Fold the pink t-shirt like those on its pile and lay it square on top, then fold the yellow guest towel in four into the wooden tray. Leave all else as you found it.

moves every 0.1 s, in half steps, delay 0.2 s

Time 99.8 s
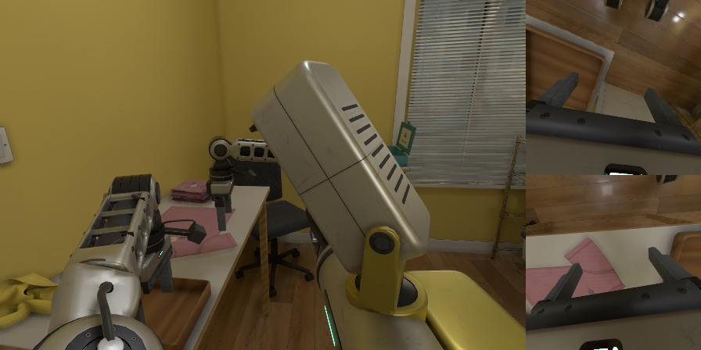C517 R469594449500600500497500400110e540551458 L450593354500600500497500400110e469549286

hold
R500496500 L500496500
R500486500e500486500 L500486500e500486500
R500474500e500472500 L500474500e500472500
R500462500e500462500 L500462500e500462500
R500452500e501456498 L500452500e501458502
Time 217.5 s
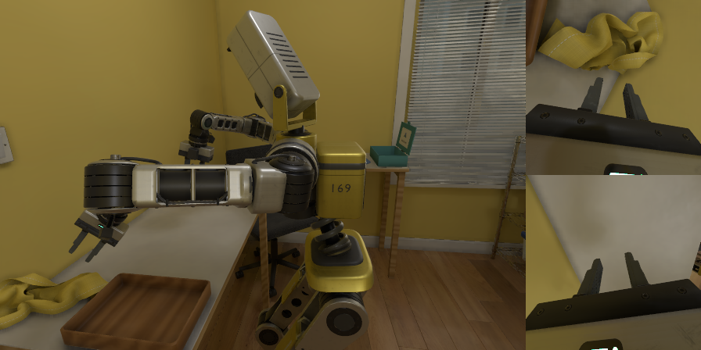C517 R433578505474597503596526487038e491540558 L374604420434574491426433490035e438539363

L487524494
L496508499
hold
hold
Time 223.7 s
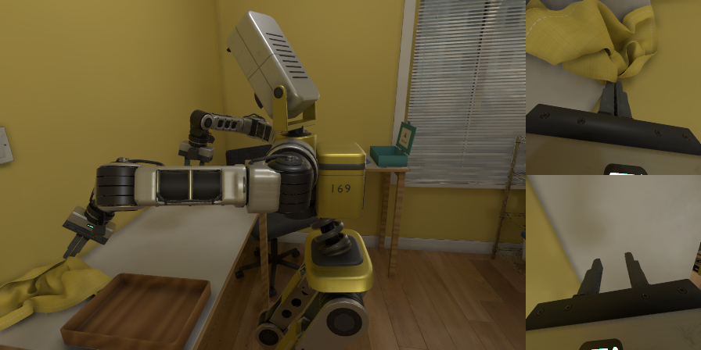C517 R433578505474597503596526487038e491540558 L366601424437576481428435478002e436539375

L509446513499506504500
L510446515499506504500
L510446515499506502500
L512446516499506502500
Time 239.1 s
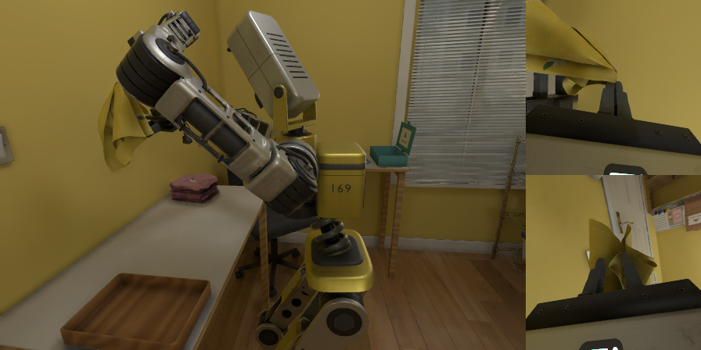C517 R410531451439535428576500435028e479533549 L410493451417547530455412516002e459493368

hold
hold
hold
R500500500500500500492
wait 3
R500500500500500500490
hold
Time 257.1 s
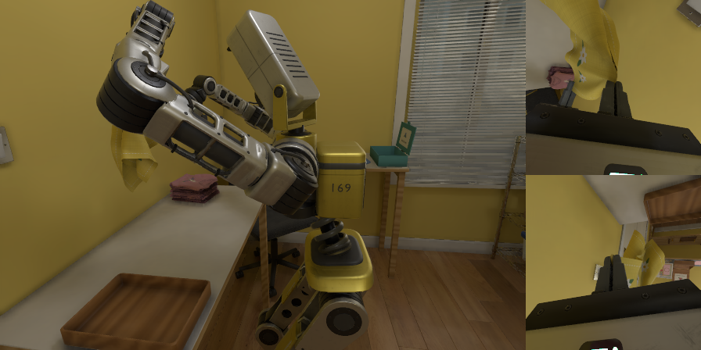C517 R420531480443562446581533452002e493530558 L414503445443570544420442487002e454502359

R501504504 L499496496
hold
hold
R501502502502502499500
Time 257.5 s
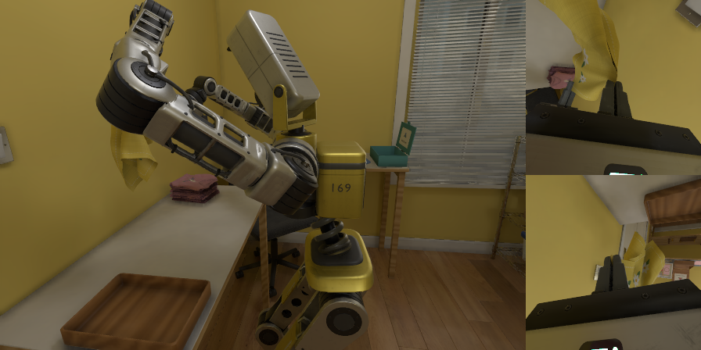C517 R421531480443562446581533452002e494530558 L414502444443570544420442487002e454502359

hold
hold
hold
hold
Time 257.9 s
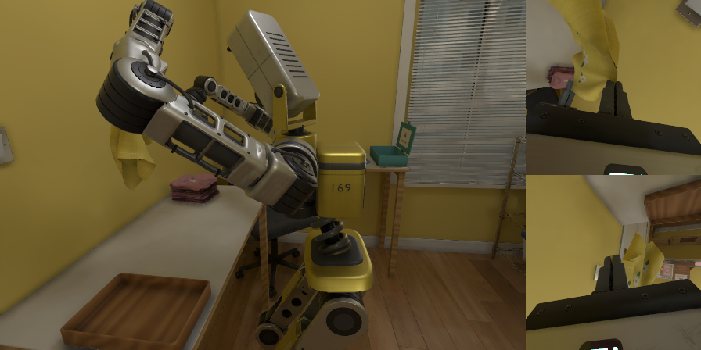C517 R421531480443562447581533452002e494530558 L414502444443570544420442487002e454502359

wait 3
L499498496500498500509
hold
L499496496
R499502502500500500500 L499496496
hold
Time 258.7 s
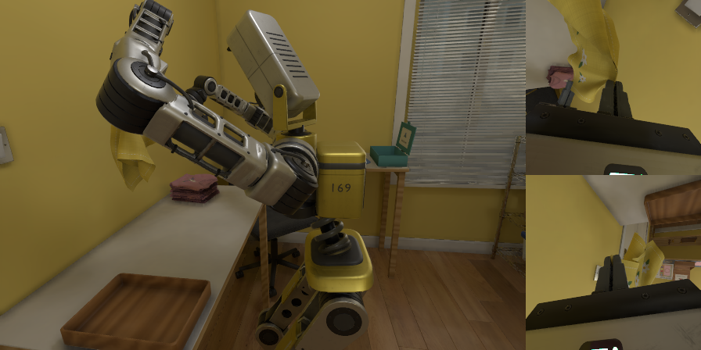C517 R421531480443563447581533452002e494530558 L414502444443570544419442487002e454502359

L500496494
Le507494496
hold
hold
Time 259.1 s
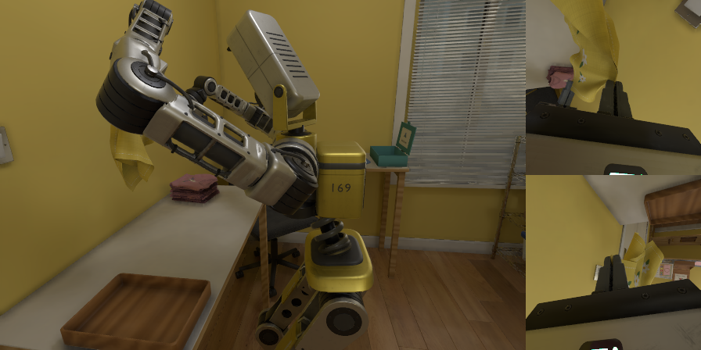C517 R421531480443562447581533452002e494530558 L414502443443570544419442487002e455501359

hold
hold
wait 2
R500504506
R500506508
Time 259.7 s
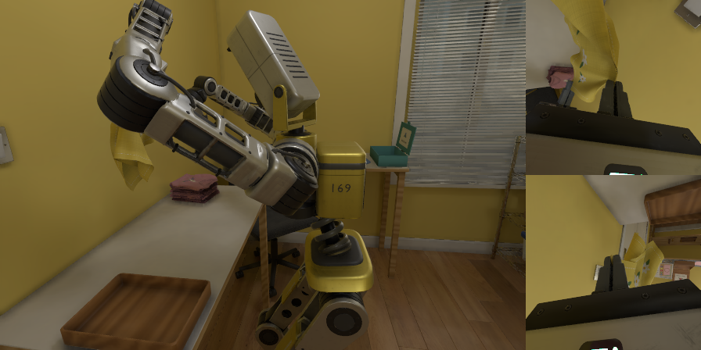C517 R421531480443562447581533452002e494530558 L414502443443570544419442487002e455501359

R502506509
R502506507
R502508509
hold
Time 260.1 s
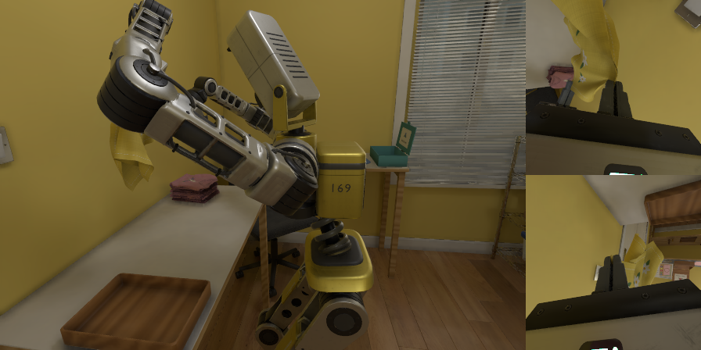C517 R421532481443562446581533452002e494531559 L414502444443570544419442487002e455501359

R500506508
hold
hold
hold
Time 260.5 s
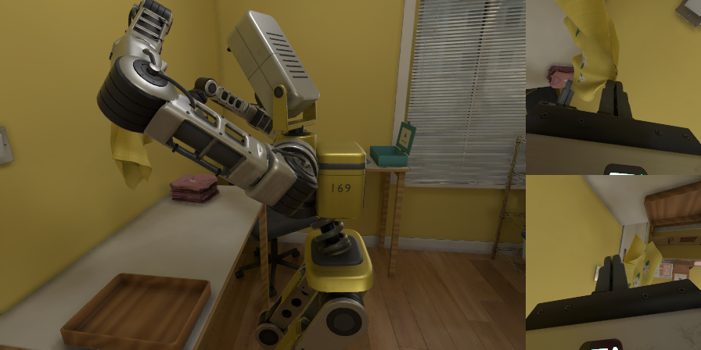C517 R421532482443562446581533452002e495531559 L414502444443570544419442487002e455501359

hold
L499496496
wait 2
R502506507
R501508511
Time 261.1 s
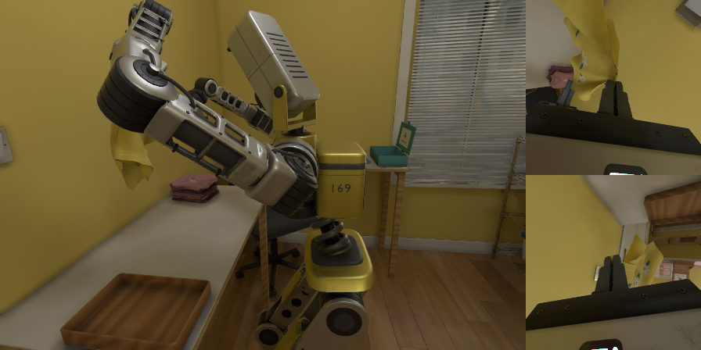C517 R421532482443562446581533452002e495531559 L414502444443570544419442487002e455501359

R501508513
R501510513
R502512513
R502512513 L500496494498500501509
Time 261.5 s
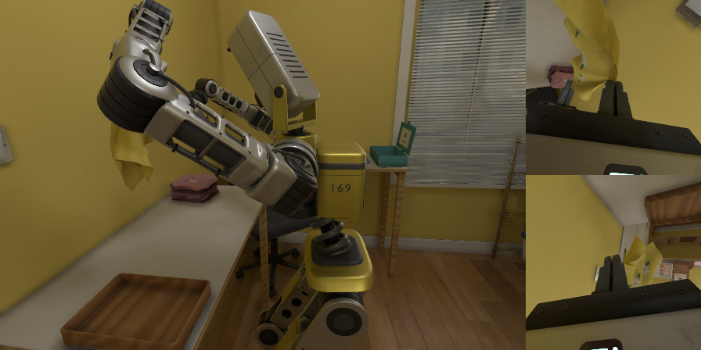C517 R421533483443562446581533452002e496532560 L414502444443570544419443487003e455501359

L502500501500500500497
L499500502500500500500
R500500500
L500502500500500500509
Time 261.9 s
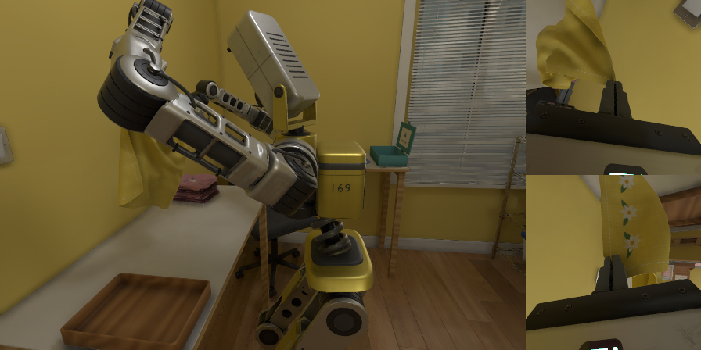C517 R421535484443562447581533452002e497533560 L414501443443570543420442487001e455501359

hold
L500500500
hold
hold
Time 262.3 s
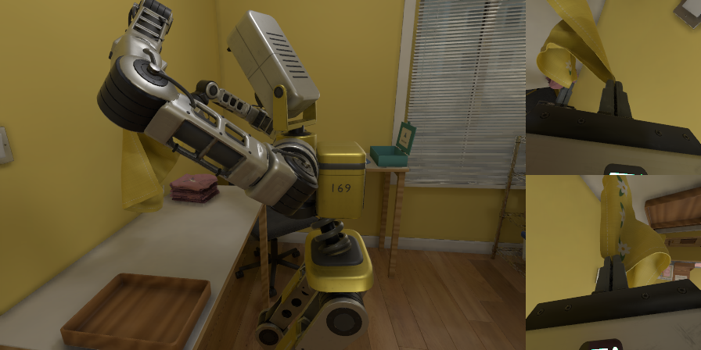C517 R421535485443563447581533452002e497533560 L414502443443569543420442487002e455501358

hold
hold
hold
hold
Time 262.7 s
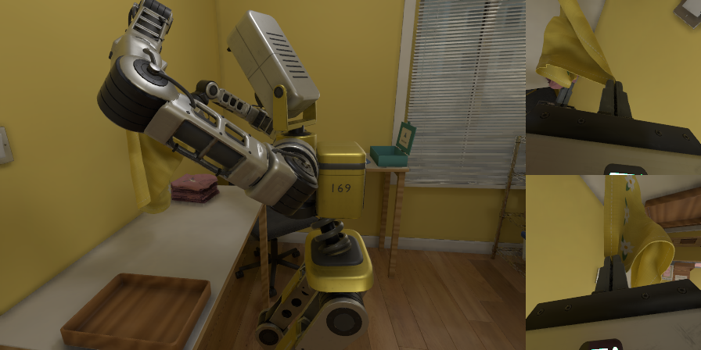C517 R421535485443563447581533452002e497533560 L414502443443570543420442487002e455501359

hold
hold
hold
hold
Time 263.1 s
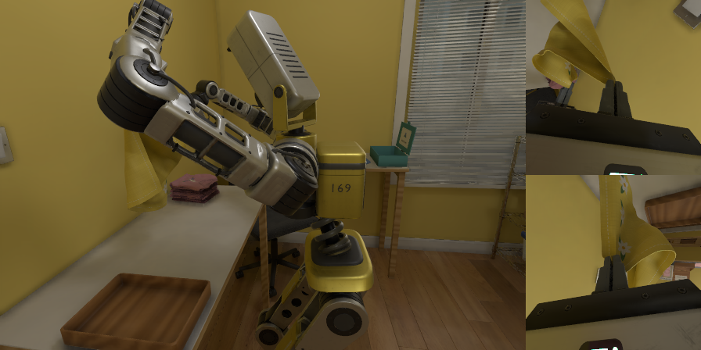C517 R421535485443563447581533452002e497533560 L414502443443570543420442487002e455501359

hold
hold
hold
hold
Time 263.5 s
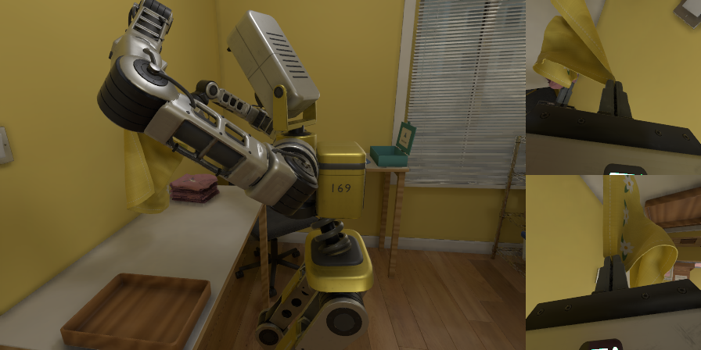C517 R421535485443563447581533452002e497533560 L414502443443570543420442487002e455501359

hold
hold
hold
hold
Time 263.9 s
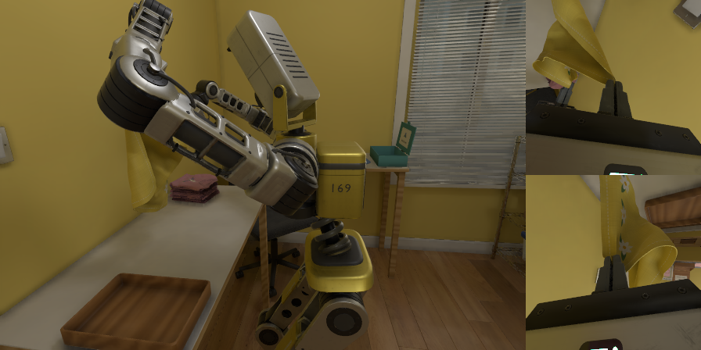C517 R421535485443563447581533452002e497533560 L414502443443570543420442487002e455501359

hold
hold
hold
hold
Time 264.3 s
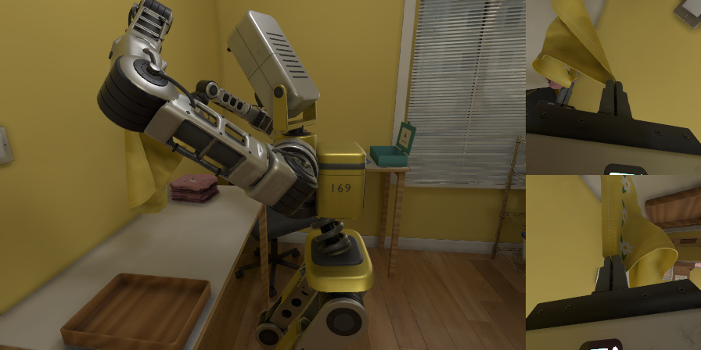C517 R421535485443563447581533452002e497533560 L414502443443570543420442487002e455501359

hold
hold
hold
hold
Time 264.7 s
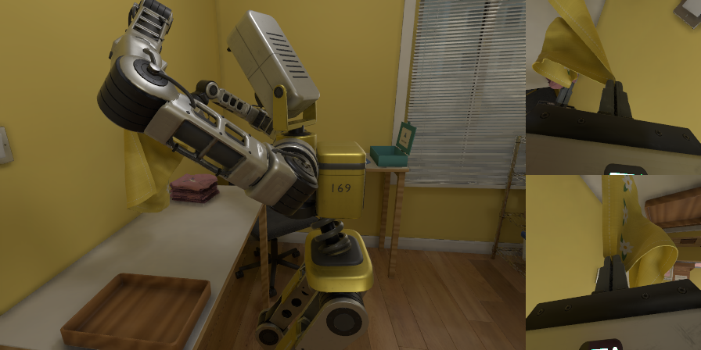C517 R421535485443563447581533452002e497533560 L414502443443570543420442487002e455501359

hold
hold
hold
hold
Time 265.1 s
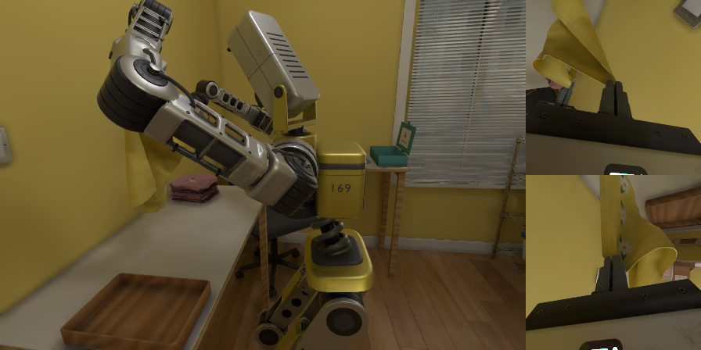C517 R421535485443563447581533452002e497533560 L414502443443570543420442487002e455501359

hold
hold
hold
hold
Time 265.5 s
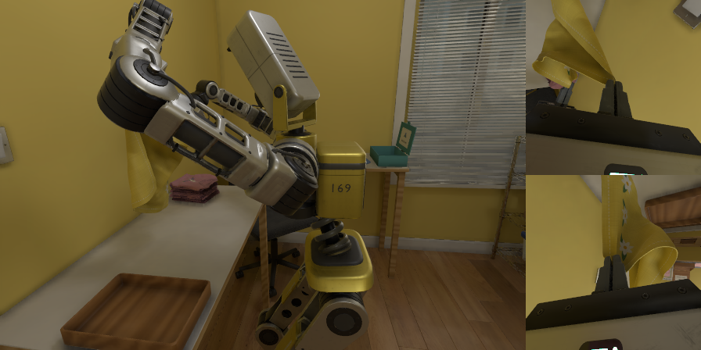C517 R421535485443563447581533452002e497533560 L414502443443570543420442487002e455501359

hold
hold
hold
hold
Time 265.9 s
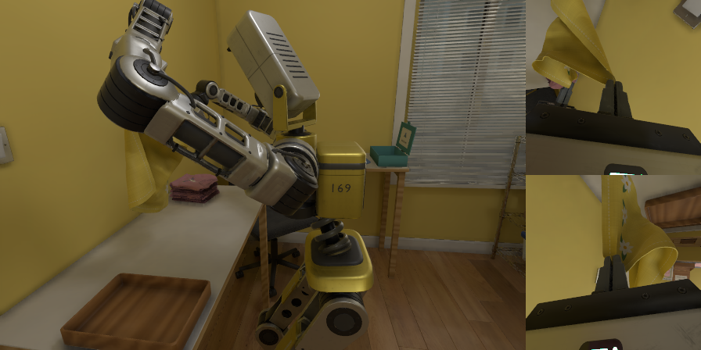C517 R421535485443563447581533452002e497533560 L414502443443570543420442487002e455501359

hold
hold
hold
hold
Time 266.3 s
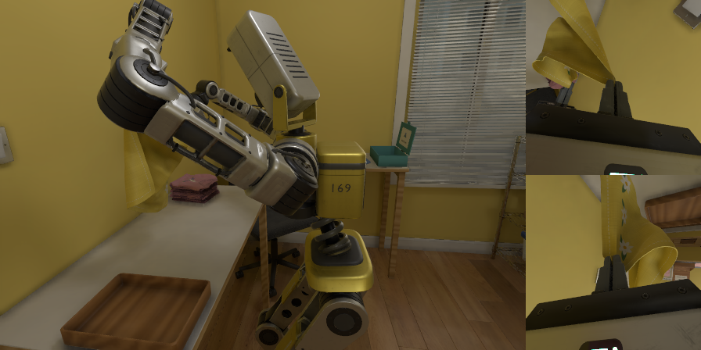C517 R421535485443563447581533452002e497533560 L414502443443570543420442487002e455501359

hold
hold
hold
hold
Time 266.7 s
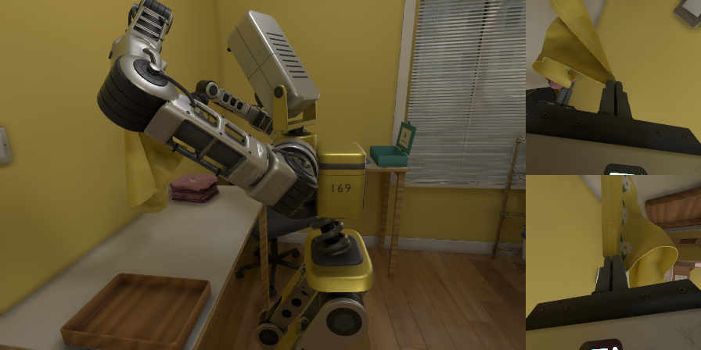C517 R421535485443563447581533452002e497533560 L414502443443570543420442487002e455501359

hold
hold
hold
hold
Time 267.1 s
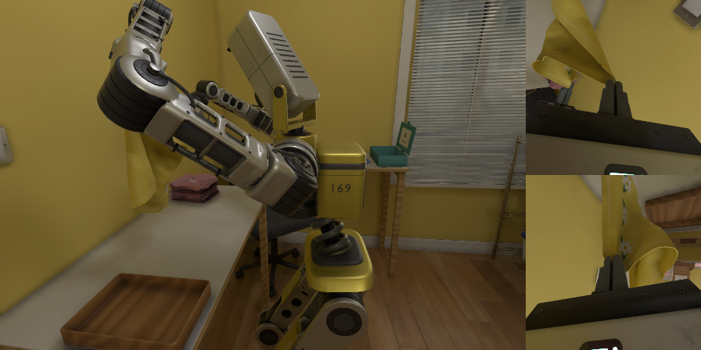C517 R421535485443563447581533452002e497533560 L414502443443570543420442487002e455501359

R509498513507500498500 L505514495501502498490
R518498524516500494500 L513528491500504494500
R521498527519498493500 L515532490501504490500
R521498527519498493500e510484501 L513530491501504490500
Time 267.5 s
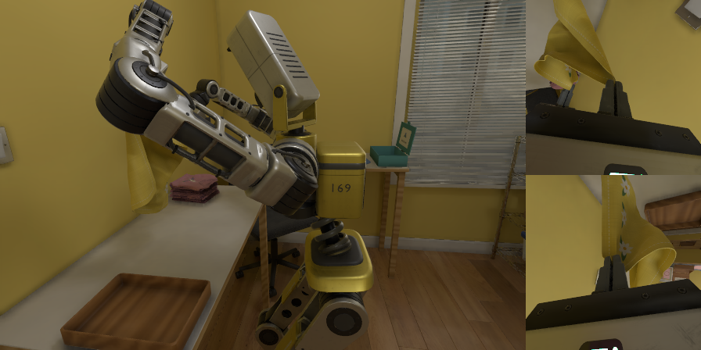C517 R423534487444567451582534454002e498532561 L415505442445571544418444488001e455503357

R520498531518498495500 L513532491500504492500
R520498531518498495500 L513532489500504492500
R521498529517500492500 L515532490501506490500
R521498527517500492500 L513532491501506490500
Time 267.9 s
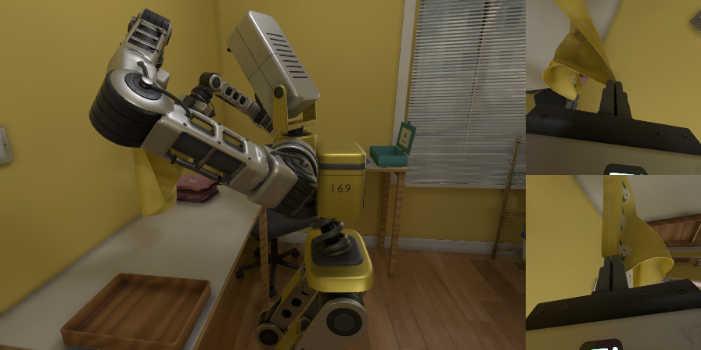C517 R428534494448576461584537460002e500529561 L418512440452574547414450490001e454507353

R521498527519498493500 L513530491500504492500
R521500529519498493500 L515532492500504492500
R521498529518498495500 L515532492500504492500e504512480
R521498529518500495500 L513532491501504490500
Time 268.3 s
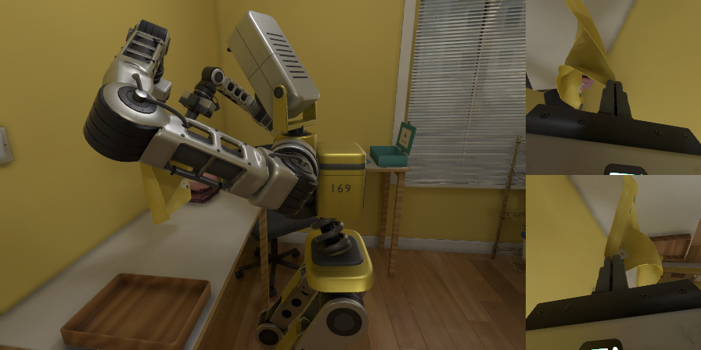C517 R432534500452582470586537466002e500527561 L421519438457576549411455493001e453511349

R521498529519500493500 L513530489501504490500
R521500529519498493500 L513532489500504492500
R520500526519498493500 L513532491500504492500
R521498527519498493500 L515532492501506490500
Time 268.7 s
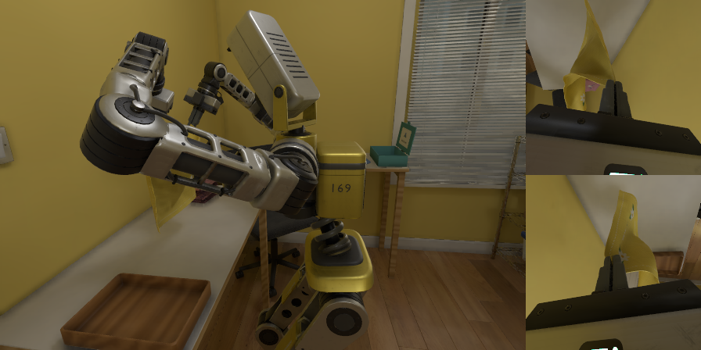C517 R437533506456588481588538472002e501525560 L424526436464579550408461495001e454514345

R521498529519498493500 L513530491501506490500
R520500526516500494500 L513528491502504492500
R512500516509500496500 L510518495
hold
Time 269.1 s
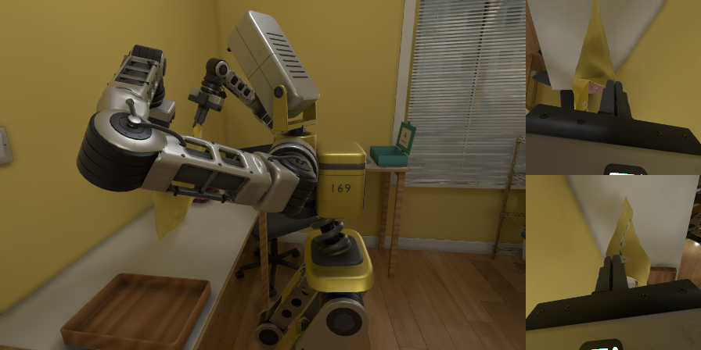C517 R442533513461592494590537478002e502524560 L427533434471580553405467498001e454519341

R499500502
hold
hold
hold
